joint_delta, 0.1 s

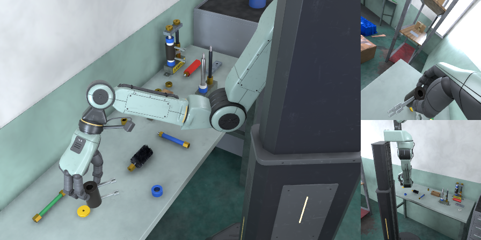R joints -94 20 91 29 -87 -48, -70 555 131, 0 0 -100, -84 55 0, 34, tips 20 30 148, 31 84 150, 7 83 149, -14 52 68. Torso joints 729. Base. Camera -738 289 952, 75 1 -66, -1 -100 -3

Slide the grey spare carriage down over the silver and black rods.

R499500496495500499485t503529491i498483496m500487496r500500500 T526 B500500500
